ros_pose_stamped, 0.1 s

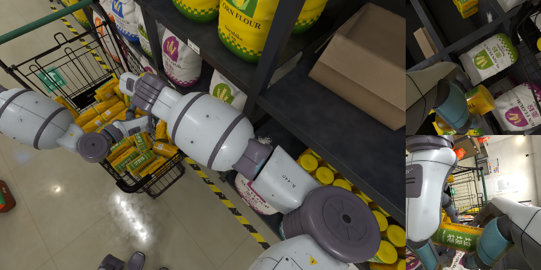R 702 153 1096, 66 11 -74, -10 99 6, 61, tips 21 16 153, 30 97 154, 6 98 155. L 679 155 1038, 90 41 -12, -41 91 7, 52, tips 21 -28 153, 30 -100 155, 6 -101 155. Base. Camera 349 -226 1675, 42 19 -89, 44 -90 2
right_pose: {position: {x: 0.7024, y: 0.1528, z: 1.0964}, orientation: {x: -0.036, y: 0.933, z: 0.045, w: 0.356}}
right_gripper: {position: 0.0607}
right_thumb: {thumb_x: 0.0214, thumb_y: 0.0165, thumb_z: 0.1532}
right_index: {index_x: 0.0299, index_y: 0.0975, index_z: 0.1545}
right_middle: {middle_x: 0.0061, middle_y: 0.0977, middle_z: 0.1547}
left_pose: {position: {x: 0.6786, y: 0.1549, z: 1.0381}, orientation: {x: -0.134, y: 0.737, z: 0.163, w: 0.642}}
left_gripper: {position: 0.0524}
left_thumb: {thumb_x: 0.0211, thumb_y: -0.0277, thumb_z: 0.1529}
left_index: {index_x: 0.0302, index_y: -0.0996, index_z: 0.1550}
left_middle: {middle_x: 0.0061, middle_y: -0.1015, middle_z: 0.1546}
base: {forward: 0.0000, left: 0.0000, turn_left: 0.000}

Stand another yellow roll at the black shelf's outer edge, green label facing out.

right_pose: {position: {x: 0.7022, y: 0.1528, z: 1.0966}, orientation: {x: -0.036, y: 0.933, z: 0.045, w: 0.356}}
right_gripper: {position: 0.0554}
right_thumb: {thumb_x: 0.0214, thumb_y: 0.0218, thumb_z: 0.1527}
right_index: {index_x: 0.0300, index_y: 0.0940, index_z: 0.1544}
right_middle: {middle_x: 0.0060, middle_y: 0.0942, middle_z: 0.1547}
left_pose: {position: {x: 0.6784, y: 0.1548, z: 1.0387}, orientation: {x: -0.134, y: 0.736, z: 0.163, w: 0.643}}
left_gripper: {position: 0.0376}
left_thumb: {thumb_x: 0.0221, thumb_y: -0.0477, thumb_z: 0.1479}
left_index: {index_x: 0.0297, index_y: -0.0859, index_z: 0.1536}
left_middle: {middle_x: 0.0063, middle_y: -0.0945, middle_z: 0.1535}
